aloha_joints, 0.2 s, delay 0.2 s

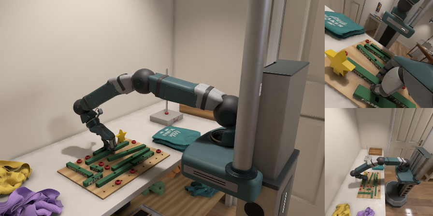R joints -13 71 50 97 -163, 585 97 775, 0 -18 -98, -100 1 0, 11, tips 15 28 124, 15 65 126, 7 44 74. Torso joints 569. Base. Camera -283 837 1371, 57 -75 -33, -80 -61 0
[-0.228, 1.238, 0.876, 1.698, -2.844, 0.12, 0.015, 0.028, 0.124, 0.015, 0.065, 0.126, 0.007, 0.044, 0.074, 0.569, 0.000, 0.000, 0.000]

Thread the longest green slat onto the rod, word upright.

[-0.228, 1.238, 0.876, 1.698, -2.844, 0.00, 0.015, 0.033, 0.124, 0.016, 0.058, 0.126, 0.007, 0.044, 0.074, 0.569, 0.000, 0.000, 0.000]
